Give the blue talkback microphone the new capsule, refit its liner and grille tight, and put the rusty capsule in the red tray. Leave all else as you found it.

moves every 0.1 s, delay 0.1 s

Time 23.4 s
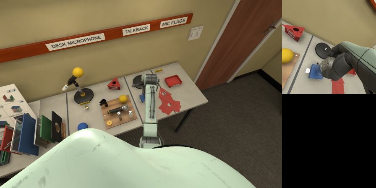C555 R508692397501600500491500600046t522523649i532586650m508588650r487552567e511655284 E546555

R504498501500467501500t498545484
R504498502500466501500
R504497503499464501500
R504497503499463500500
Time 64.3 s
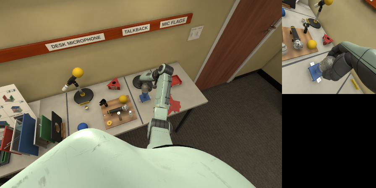C555 R508691397501600500414501551049t520522648i531590650m508588650r487549578e520645300 E546555

R500497500499466500500t502528493i498485497m499484495r500500497
R500497500499468500500r500500497
R500498500500474500500t502528494m500485496r500500497
R501499500500479500500r500501497
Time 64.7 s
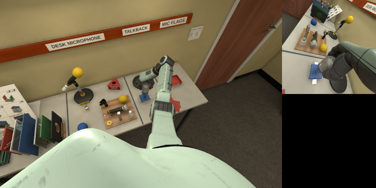C555 R508690397500600500400500499047t520522648i531589650m507588650r487549573e523628318 E546555

R501499500500480500500i499485497r500501497
R501498500500482500500
R501496499500490499500t501528493r500501497
R501495500
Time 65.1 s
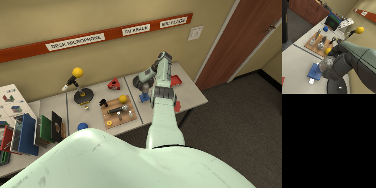C555 R509690397500600500403500474047t520522649i531589650m508588650r487550570e523617326 E546555

hold
Rr500502498
hold
hold
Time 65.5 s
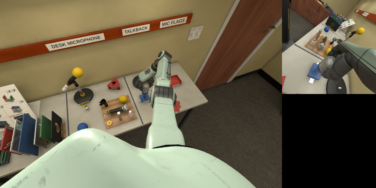C555 R509689398500600500403501474047t519522648i531589650m508588650r487552567e523617327 E546555

R500498500
R500494499500501500500
R500489499500504500500
R500486499500508500500
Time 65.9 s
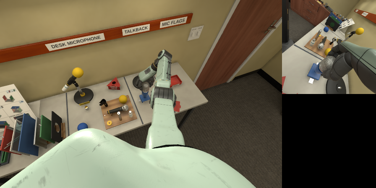C555 R509686397501600500403501477047t519522648i531589650m508588650r487552567e523620325 E546555

R500483500500514501500
R500483500499519501500
R500483499499522500500
R500484498500525500500
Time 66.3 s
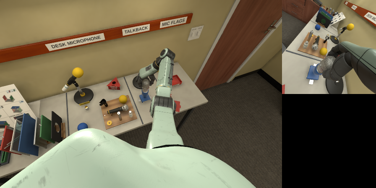C555 R509680397500600500400500499047t519522648i531589650m508588650r487552567e523627320 E546555

R500485497501527500500
R499487493500527500500
R499491489500527500500
R499496485500528500500
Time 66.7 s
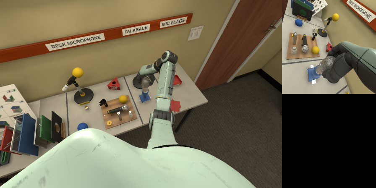C555 R508673395500600500408500540047t519522648i531589650m508588650r487552567e522638309 E546555

R498500482500529500500
R498503479500530500500
R498507477500528500500
R497517472500519500500
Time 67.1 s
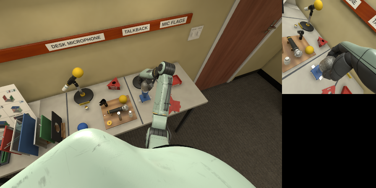C555 R508674387500600500435500576047t519522648i531589650m508588650r487552567e518651292 E546555

R497529467500509500500
R498538468500503500500
R498543472
R498544475
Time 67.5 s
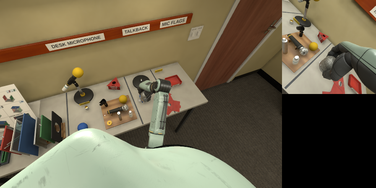C555 R506688373500600501447500584047t519522648i531589650m508588650r487552567e514660273 E546555

R498542478
R498539483
R499537488
R500532492
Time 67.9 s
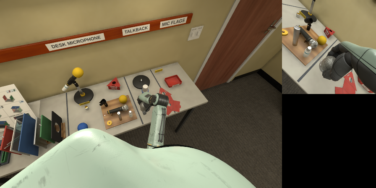C555 R505706364500600500446500584047t519522648i531589650m508588650r487552567e511663259 E546555

R500527496
R500523498
R500518499
R500512500500500500500
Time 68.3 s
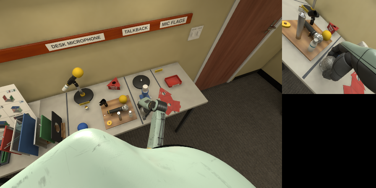C555 R505718362500600500446500584047t519522648i531589650m508588650r487552567e511664255 E546555

R500508500
Rt503528493
hold
hold
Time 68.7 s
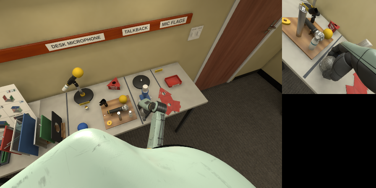C555 R505721363500600500446500584047t519522648i531589650m508588650r487552567e511664255 E546555

R500500500t502523496i498488498m500488497
R500500500500501500500t501509499i499495499m500495499
Rt500499500i500501500m500501500
R500500500500501500500
Ri500501500m500501500
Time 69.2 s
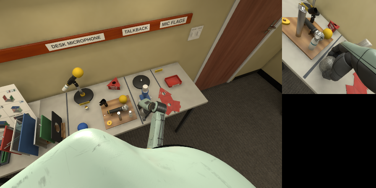C555 R506721363500600500447500585049t519521649i531589650m508588650r487552567e511664255 E546555

R500499500500501500500t500500499i500501500m500501500
R500493499t500498500i500503500m500503500
R500485499t500495500i500507500m500508500r500499503
R500477500t500494500i500508500m500508499r500497507
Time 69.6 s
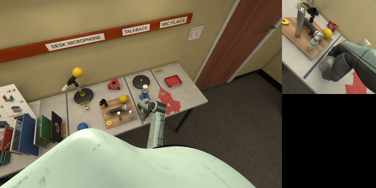C555 R505720362500600500448500585053t519519648i531592650m508590650r487552567e510664254 E546555

R500471501t500496500i499504500r500497508
R500463504m500502500r500498508
R501458509r500499506
R502457517
